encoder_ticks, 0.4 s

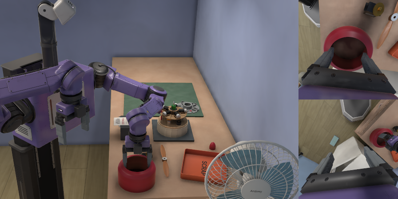R joints 152 53 62 116 -7 -121 98, 375 -199 1137, 0 0 -100, 0 100 0, 94. L joints 69 31 109 108 -59 -129 68, 443 65 886, 0 0 -100, 77 63 0, 86. Torso joints 700. Base. Camera 1163 -920 1803, -50 74 -45, 82 58 3
3776,2651,2758,3364,1964,674,3161,94,2832,2397,3285,3280,1377,585,2826,86,700,0,0,2048

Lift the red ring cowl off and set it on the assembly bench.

3776,2651,2758,3364,1964,674,3161,94,2828,2400,3287,3282,1373,587,2822,76,700,0,0,2048
